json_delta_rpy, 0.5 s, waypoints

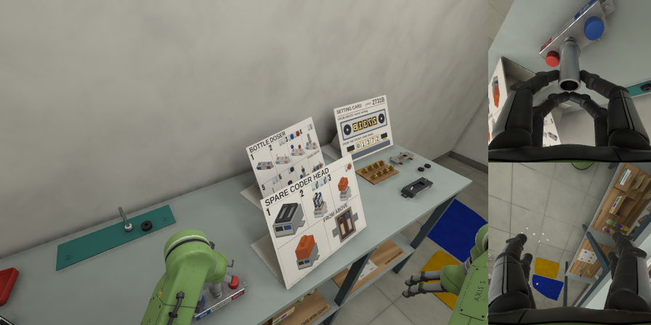R 402 -467 969, 0 0 -100, 57 82 0, 126, tips 18 -74 147, 18 74 147, -18 74 147, -18 -74 147. L 444 105 997, 42 -4 -91, 11 99 0, 25, tips 19 20 146, 18 -21 146, -18 -5 141, -18 5 141. Base. Head 4 36. Camera 119 5 1595, 81 6 -59, 7 -100 0

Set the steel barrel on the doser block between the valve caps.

{"right": {"position": {"x": -0.1, "y": 0.2, "z": 0.2}, "index": {"index_x": 0.0, "index_y": -0.1, "index_z": 0.0}, "middle": {"middle_x": 0.0, "middle_y": -0.1, "middle_z": 0.0}, "ring": {"ring_x": 0.0, "ring_y": 0.1, "ring_z": 0.0}}, "left": {"position": {"x": -0.7, "y": -0.5, "z": -1.9}, "rotation": {"roll": -0.4, "pitch": 0.1, "yaw": -0.2}, "grip": 0.08, "thumb": {"thumb_x": -0.1, "thumb_y": -22.3, "thumb_z": -9.4}, "index": {"index_x": 0.0, "index_y": 32.1, "index_z": -15.3}, "middle": {"middle_x": 0.0, "middle_y": 14.8, "middle_z": -7.7}, "ring": {"ring_x": 0.0, "ring_y": -14.8, "ring_z": -7.7}}, "base": {"forward": 0.1, "left": -0.1, "turn_left": 0.0}}
